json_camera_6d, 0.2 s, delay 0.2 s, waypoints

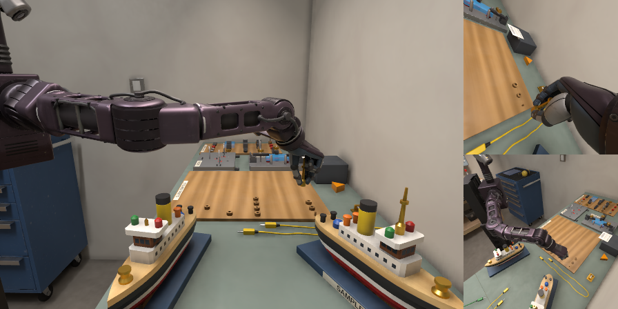R 176 63 669, 6 96 28, 85 -19 48, 5, tips 13 30 104, 20 49 105, 6 47 105, -8 34 48, -18 34 43. Base. Camera 357, -1 -97 -26
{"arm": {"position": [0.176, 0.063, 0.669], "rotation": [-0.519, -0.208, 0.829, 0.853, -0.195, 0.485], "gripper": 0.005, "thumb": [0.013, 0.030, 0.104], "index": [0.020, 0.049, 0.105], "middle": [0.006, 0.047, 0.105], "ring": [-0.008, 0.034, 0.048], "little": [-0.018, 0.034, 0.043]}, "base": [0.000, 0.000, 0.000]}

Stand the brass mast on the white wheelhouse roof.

{"arm": {"position": [0.140, 0.042, 0.642], "rotation": [-0.719, -0.171, 0.674, 0.693, -0.248, 0.677], "gripper": 0.000, "thumb": [0.014, 0.037, 0.102], "index": [0.019, 0.045, 0.103], "middle": [0.005, 0.045, 0.103], "ring": [-0.008, 0.034, 0.048], "little": [-0.018, 0.034, 0.043]}, "base": [0.000, 0.000, 0.000]}
